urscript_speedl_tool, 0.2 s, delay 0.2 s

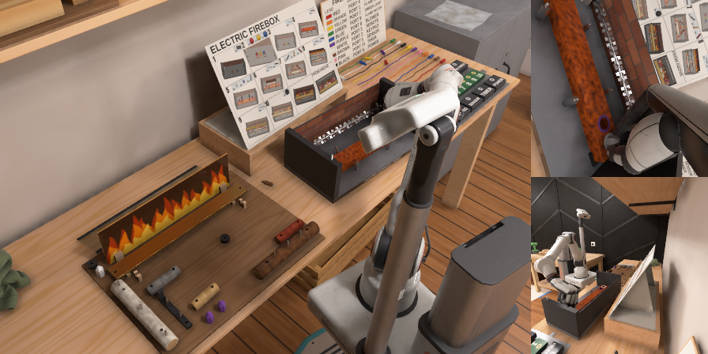R 482 1127 1513, 17 92 36, -93 3 37, 5, tips 22 47 177, 23 82 178, 9 64 89, -14 61 79, -31 60 72. Base. Camera 1199, 0 68 73, 100 0 0

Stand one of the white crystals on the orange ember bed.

speedl(in_tool([0.000, 0.000, 0.000, 0.00, 0.00, 0.00]), a=5)
rq_move(249)
set_thumb([-0.006, -0.041, 0.011])
set_index([-0.004, 0.041, 0.013])
set_middle([0.000, 0.000, 0.000])
set_ring([0.000, 0.000, 0.000])
set_little([0.000, 0.000, 0.000])
set_base([0.000, 0.000, 0.00])
